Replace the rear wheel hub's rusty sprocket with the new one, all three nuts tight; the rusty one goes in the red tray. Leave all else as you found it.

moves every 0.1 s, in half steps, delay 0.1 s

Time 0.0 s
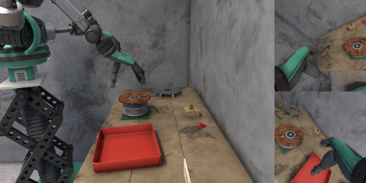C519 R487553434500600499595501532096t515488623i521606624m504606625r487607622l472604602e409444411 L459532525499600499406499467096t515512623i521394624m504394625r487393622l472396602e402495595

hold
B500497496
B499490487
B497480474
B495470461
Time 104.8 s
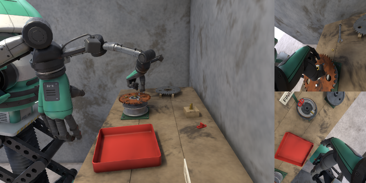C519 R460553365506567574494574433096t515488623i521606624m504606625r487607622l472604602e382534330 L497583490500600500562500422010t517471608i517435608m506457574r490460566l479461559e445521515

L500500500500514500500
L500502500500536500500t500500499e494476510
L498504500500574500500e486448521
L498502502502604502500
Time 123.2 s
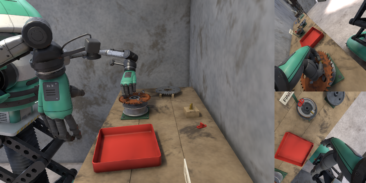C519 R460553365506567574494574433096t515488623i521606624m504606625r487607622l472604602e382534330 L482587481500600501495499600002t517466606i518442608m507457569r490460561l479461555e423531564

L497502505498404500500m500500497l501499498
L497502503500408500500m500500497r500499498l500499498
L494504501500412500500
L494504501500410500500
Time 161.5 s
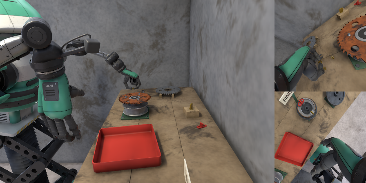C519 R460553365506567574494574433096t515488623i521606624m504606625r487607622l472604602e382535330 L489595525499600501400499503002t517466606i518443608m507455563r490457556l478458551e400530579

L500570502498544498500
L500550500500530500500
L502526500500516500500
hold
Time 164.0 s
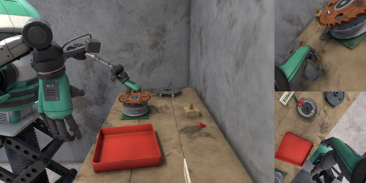C519 R460553365506567574494574433096t515488623i521606624m504606625r487607622l472604602e382534330 L489610525500600500405500531006t517469606i518440607m507455563r490457556l478458551e401533579

L500494500t500505500i499494500m500501506r500501504l500501504
Lt500502500r500503504l500501503
Lm500500506r500501505l501501505
Lm500500506
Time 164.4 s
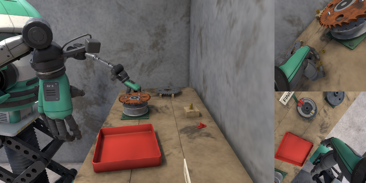C519 R460553365506567574494574433096t515488623i521606624m504606625r487607622l472604602e382535330 L489609525500600500405500531013t517473606i517435607m507456568r490460560l478460554e401533579

Lr500500502l500500503
Lr500500502l500500502
L500492500r500500502
L500480502m500500501r500500502l501500501
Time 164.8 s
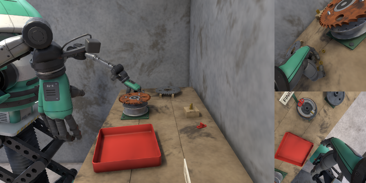C519 R460553365506567574494574433096t515488623i521606624m504606625r487607622l472604602e382535330 L489609525500600500405500531012t517473606i517434607m507456573r490460564l478460558e401533579

L499460506r500500502l501500501
L500444508500502500500
L500426508l500501501
L500412510500502500500r500500501
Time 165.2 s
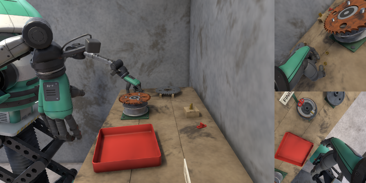C519 R460553365506567574494574433096t515488623i521606624m504606625r487607622l472604602e382535330 L490599527500600500405500532012t517473606i517434607m507456574r490460565l479461559e397532580

L500410510500502500500
L500420510500502500500
L500438508
L499454506500502500500
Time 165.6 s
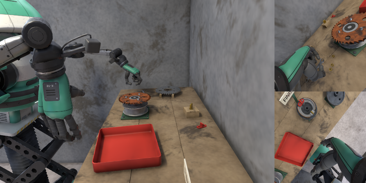C519 R460553365506567574494574433096t515488623i521606624m504606625r487607622l472604602e382534330 L490582529500600500406500533012t517473606i517434607m507456574r490460566l478461560e395531581

L499472504
hold
hold
hold
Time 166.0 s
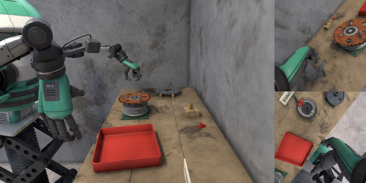C519 R460553365506567574494574433096t515488623i521606624m504606625r487607622l472604602e382535330 L490579529500600499406500533012t517473606i517434607m507456574r490460566l478461560e394531581

hold
Ri501500500r500492501l500499501
Ri502500500m501500500r500462496l502480507
Ri502500500m502500500r502437471l505448498
Rm502500500r502447450l507438471
Rr502474452l505459452
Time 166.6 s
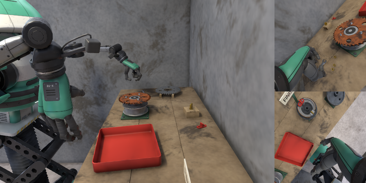C519 R460553365506567574494574433096t515488623i523606624m506606625r489544594l477552600e382535330 L490579529500600499406500533012t517473606i517434607m507456574r490460566l478461560e394531581

Rl502487464
Rr501500491l500500483
hold
Rr500500498l500501497 Lt500500502i500498503m500500501
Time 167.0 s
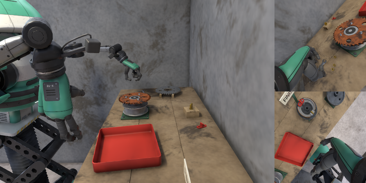C519 R460553365506567574494574433096t515488623i523606624m506606625r490540567l478539562e382535330 L490579529500600499406500533012t517473606i517434607m507456574r490460566l478461560e394531581

Rl501500498 Lt501506509i499491511m499499509
Lt500520517i500476517m498486535
Lt499531516i504467513m499463547
Lt498530508i506472505m501443538
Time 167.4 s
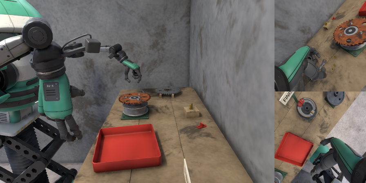C519 R460553365506567574494574433096t515488623i523606624m506606625r490540566l479539560e382535330 L490579529500600499406500533049t517491623i517409625m505444609r490460566l478461560e394531581

Lt498521500i505488500m501457516
Li504495499m501474502
Lm500488499
hold
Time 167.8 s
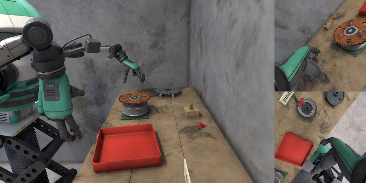C519 R460553365506567574494574433096t515488623i523606624m506606625r490540566l479539560e382535330 L490579529500600499406500533096t516512623i524394624m506397625r490460566l478461560e394531581

hold
R505504515t500505501i501491501m500494500 L501498496497490505500t499495501i500505501m500508500
R512508534t500511501i501486501m500489500 L504496491494480510500t499489501i500511501m500513500
R519514557t500511501i500486500m500488500 L505496487491470514500t500486501i500512501m500513500
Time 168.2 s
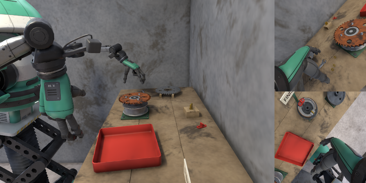C519 R461554368506567574494574433090t515493624i524597626m506601625r490540566l479539560e383535330 L490579529497600497404498527091t515507624i524400626m506402625r490460566l478461560e396530581

R524516572t500512500i500489500m500488500 L507496484490462519500t500487500i500511500m500512500
R529520586t500512500i500488500m500488500 L507496484487454523500t500488500i500511500m500512500e536478486
R530522592t500512500i500487500m500488500 L508494482485450524500t500487500i500511500m500512500e537476484
R531522594t500513500i500488500m500488500 L508492480483446524500t500487500i500511500m500512500e537478482
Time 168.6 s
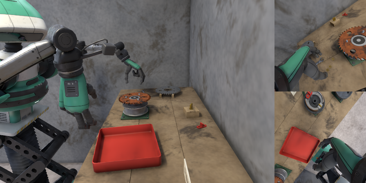C519 R466557385506567574494574433059t515508624i524581625m506585625r490540566l479539560e393537333 L491578525485598485401485498059t515490624i524415626m506417625r490460566l478461560e402526578

R531524594t500511500i500488500m500488500 L505496478483444526500t500489500i500511500m500512500e538482477
R533522593t500510500i500495500m500488500 L507494478483444526500t500490500i500512500m500511500e536480476
R533522593t500509500i500495500m500495500 L505494478484446528500t500492500i500506500m500505500
R531520594t500503500m500495500 L506494480484446528500t500498500i500506500m500503500
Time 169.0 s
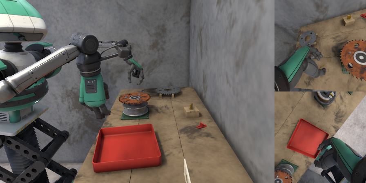C519 R473562404505567574494574433035t515521624i524571625m506571625r490540566l479539560e406540341 L492577519477591466414465464033t515477624i524428626m506430625r490460566l478461560e410523574

R531520594t500503500 L504494481483444526500i500501500m501500500
R531522594i500498500 L504496479483444526500t500497499i499504499m500503499r500500499l501500499
R531522594t501511498i499494499m500495498r500501498l500501498 L504496479483444526500t500498500i500501500m500501500r500501500l501500500
R531522594500502500500t500501500i500499500m500499500r500501500l500501500 L504496479483446526500t500497500i500502500m500501500r500500499e524490478
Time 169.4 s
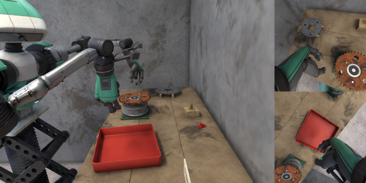C519 R479567423505567574494574433027t515525624i524567625m506568625r490540565l479539559e418542351 L493575514478582447441445441028t515475624i523432625m506432625r490460566l479461559e415521569

R531522594t499500500i500502500r500500501 L502498481483446526500t500494499i500504500m500502500r500500498l500499499e519490484
R531522594t499497501l500500501 L502498481483446526500t500499500i500500499m500500501r500499500l500499500
R530520592 L500502482485450524500t500501500i500499500m500499500r500500501
R527522586 L500506480486460520500l500500501
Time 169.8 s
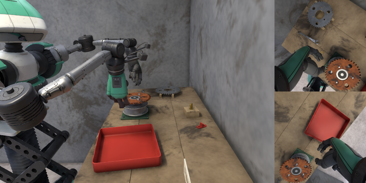C519 R486571442505567574494574433027t515526624i524569625m506568625r490540566l478539560e428543365 L494575510487571431477430432025t515473624i524433625m506432625r490460565l479460559e419520567

R525524576 L500510480489470515500
R517528560 L500514480494480510500
R512532544 L500518480497488507500
R505532530 L498520480
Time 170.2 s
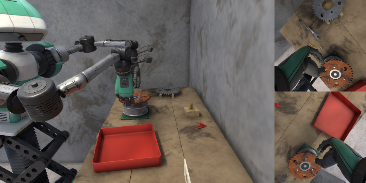C519 R490577455506567574494574433027t515526625i524569625m506568625r490540566l478539560e433544376 L494578506493567426494426433028t515474624i524432625m506431625r490460566l478461560e421521565

R502528520 L498520482
R500518510 L498514490
hold
hold
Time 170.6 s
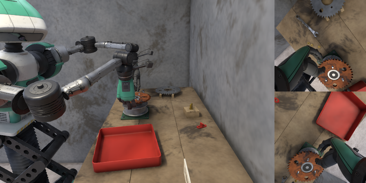C519 R490581458506567574494574433027t515526625i524569625m506568625r490540566l478539560e433546378 L494581503493567426494426433028t515474624i524432625m506431625r490460566l478461560e422522564

hold
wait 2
R498512502 L499514496
R495524507 L498526490
R496528517 L496528482
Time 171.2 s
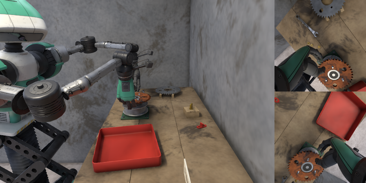C519 R490583458506567574494574433027t515526625i524569625m506568625r490540566l478539560e433547378 L494583503493567426494426433028t515474624i524432625m506431625r490460566l478461560e422523564

R499518525 L497518478e508498492
R502508528 L498510474e508492490
R502502526 L496502474
R500498518 L498498482
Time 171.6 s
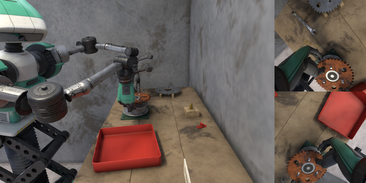C519 R490586463506567574494574433027t515526625i524569625m506568625r490540566l478539560e434548382 L493586498493567426494426433028t515474624i524432625m506431625r490460566l478461560e424522562

R499500506
hold
hold
R500498500t500506500i500495500m500495500 L500496500t500496500i500505500m500504500
R500496500
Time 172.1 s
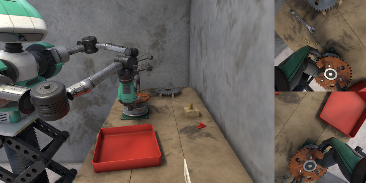C519 R490586465506567574494574433027t515526625i524569625m506568625r490540566l478539560e434548383 L493586497493567426494426433028t515474624i524432625m506431625r490460566l478461560e424522562

R500494500t500506500i500495500m500495500 L500494500t500496500i500505500m500504500
Rt500505500i500495500m500495500 Lt500496500i500501500m500504500
Rt500505500i500495500m500495500 Lm500504500
R498498500t500505500i500501500m500497500 Lt500497500m500499500
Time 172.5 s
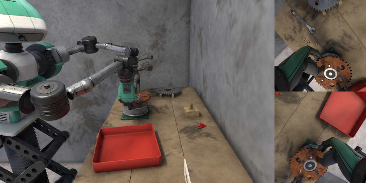C519 R490586465506567574494574433014t515533625i524563626m506562626r490540566l478539560e434547383 L493586497493567426494426433019t515469624i524435626m506436625r490460566l478461560e424522562

R498496500t500505500i500501500m500500499 L498496498t500497501m500499500
Rt500505499 Lt500497501
Rt500503499i499495499m500496499r500500499 L498496500t500496500
R500496500t500505498i499492498m500492498r500500498l501500498 L500494500t500494500
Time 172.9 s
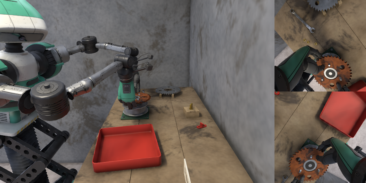C519 R490585465506567574494574433010t515538625i524565626m506562626r490540566l478539560e434547383 L493585497493567426494425434016t515466625i524434626m506435626r490460566l478461560e424522562

R498488498t501508496i499490497m500490496r500500497 L500488500t500494499
R498478500t501509497i499492498r500500497l501500497 L498480500t500495500
R498474500t501509497i499494499m499493497r500500497 L498474500t500499499i499504499m500502499
R498476500i499496499m499493497r500500497l501500497 L498476500t500496498i499506498m500505498r500500499l500500499
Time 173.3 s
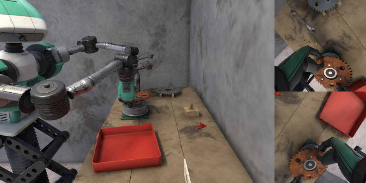C519 R490583465506567574494575434006t515539624i524560625m507560626r490540563l479539557e435546383 L493583497493567426494425434011t515460625i524433626m506434626r490460566l478461560e424521562

R498484498r500500497 L498484500t501492497i499508498m500507498r500500497l501500497
Rr500500497l500500498 Lt501491496i499508498m500507497
R500496498r500501497l500500498 L498496500t501492497r500500497
Lr500500497l501500498
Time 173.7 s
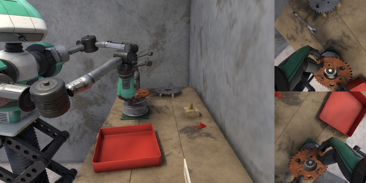C519 R490581465506567574494575434006t515539624i524561625m506560626r490540560l479540554e435545383 L493581497493567426494425434006t516457623i524436625m507436625r490460563l479461557e424521562

Rr500501498l500501498 L498496500l501500498
Lr500500497l500500498
Lr500500497l500500498
Rm500492496r500501499l500501499
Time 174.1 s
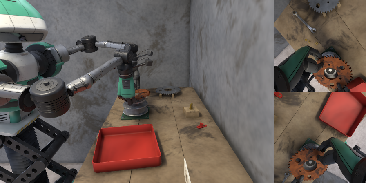C519 R490581465506567574494575434006t515539624i524561625m506560626r490541557l479540552e435545383 L493581497493566426494425434006t516457623i524436625m507436625r490460561l479460555e424521562

Lr500499497l500499498
R496496499 L498496500
Rt502508497r499501499
Lr499499499l500499499
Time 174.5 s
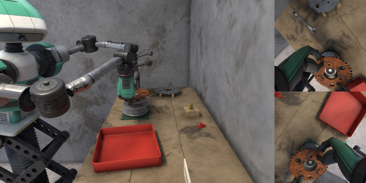C519 R490581465506567574494575434006t515539624i524561625m507560626r490542556l478541551e435545383 L493580497493566426494425434006t516457623i524436625m507436625r490459557l479459552e424521562

hold
hold
R499480494 L497480497r500498499l500499499
R497464486498502498500 L497464486502502500500
R490462455498508498500 L499462457502506500500
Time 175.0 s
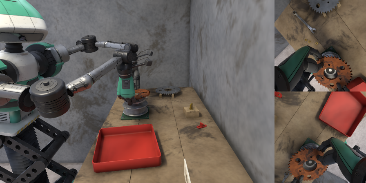C519 R490579464506567574494575434006t515539623i524561625m507560626r490542556l478541551e435544382 L493578496493566426494425434006t516457623i524436625m507436625r490458556l478458551e424520562

R483474424498514500500 L500474424502512500500
R479488394500518500500 L501488393502518500500e546482439
R478494380500520500500 L502492379502520500500e551482423
R475498377500520500500 L503496372502520500500e551492415
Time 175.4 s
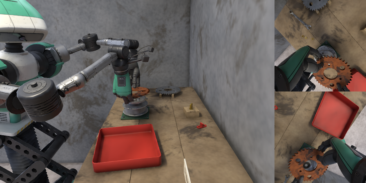C519 R487574448514567573488574434006t515539623i524561625m507560626r490542556l478541551e428544366 L493574480486567427488426434006t516457623i524436625m507436625r490457556l478458551e432517550

R473496377498520502500 L501496373500520500500e549498407
R473498379498520502500 L501498373500522498500e542498403
R474496383498520500500 L501496375500520498500e536498396
R476498393498518500500 L501498383500518500500e527506400
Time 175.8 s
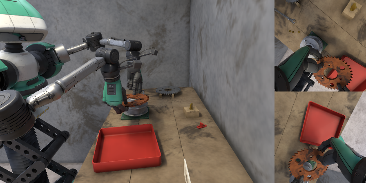C519 R483574424524567571478575437006t515539623i524561625m507560626r490542556l478541551e415545349 L493574454475567430478426437006t516457623i524436625m507436625r490457556l478458551e441517530

R481496406498516500500 L502496399500516500500e520508405
R485496432498512500500 L500496426500512498500e511506430
R490498455498508500500 L499498451502508498500e505506450
R493498479 L501496477e502502473
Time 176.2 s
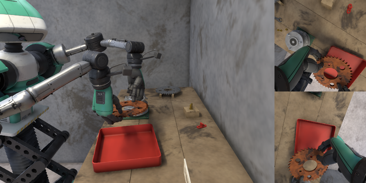C519 R480575407531567568472574439006t515539623i524561625m507560626r490542556l478541551e407544342 L493574436468567432473425439006t516457623i524436625m507436625r490457556l478458551e444518517

Le500498490
R498498500
hold
hold
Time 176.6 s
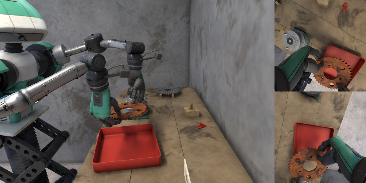C519 R479575404532567567471574439006t515539623i524561625m507560626r490542556l478541551e405544340 L493574433468567433471426439006t516457623i524436625m507436625r490457556l478458551e444518514

hold
Rt502507498m499491496r500501500
hold
hold
B501502495
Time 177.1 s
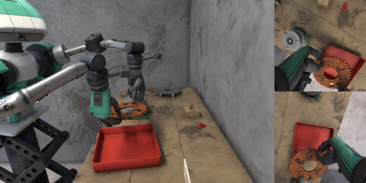C519 R479575404532567567471574439006t515539623i524561625m506559626r490543556l478541551e405544340 L493574433468567433471426440006t516457623i524436625m507436625r490457556l478458551e444518514

B504507482
B508514464
B512521447
B514525438
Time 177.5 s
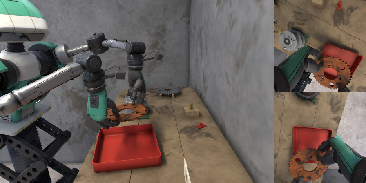C519 R477575398538567564466574442006t515539623i524561625m506559626r490543556l478541551e397544341 L494574425462567436466426442006t516457623i524436625m507436625r490457556l478458551e452518510

R500496502 B515525437
B513522444
R498496498500502500500 B510516457
B505509475
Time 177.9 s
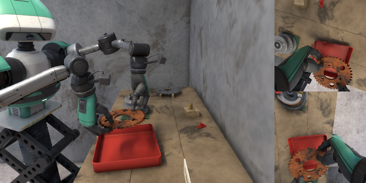C519 R473575389546567558458574448006t515539623i524561625m506559626r490543556l478541551e387544343 L494574414453567442458426448006t516457623i524436625m507436625r490457556l478458551e463518504

hold
hold
hold
hold
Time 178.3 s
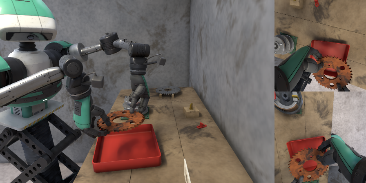C519 R472574387549567556456574449006t515539623i524561625m506559626r490543556l478541551e383544344 L493574411452567444457426449006t516457623i524436625m507436625r490457556l478458551e466518501

hold
R501514504498498500500 L501514506
R501532506 L500530510
R501552506498498502500 L502550508
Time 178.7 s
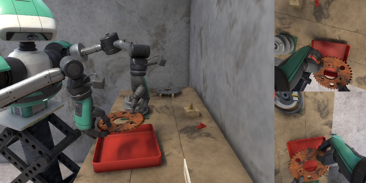C519 R472578387548567556457574449006t515539623i524561625m506559626r490543556l478541551e383545344 L493577412452567444457426449006t516457623i524436625m507436625r490457556l478458551e467520502

R500560500 L502560502
R497554497 L500554498
R497538497 L500538498
R498516498t501507498 L500516500t501494498
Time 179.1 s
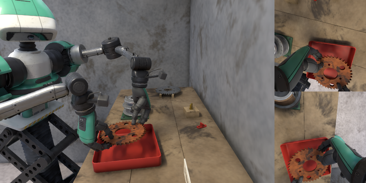C519 R472589387547567557457574448006t515539623i524561625m506559626r490543556l478541551e382548344 L494588411451567444457426449006t516457623i524436625m507436625r490457556l478458551e468525502

L498504502
R498498500
hold
hold
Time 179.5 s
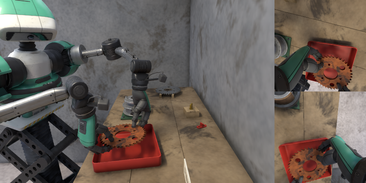C519 R472590387547567557457574448006t515538624i524561625m506559626r490543556l478541551e382549345 L493589412452567444457426449006t516457623i524436625m507436625r490457556l478458551e468525502

hold
R502504508500502500500 L504504509
R508512517 L510514516
R508526519 L512526518e502506508
R507532513 L509532514
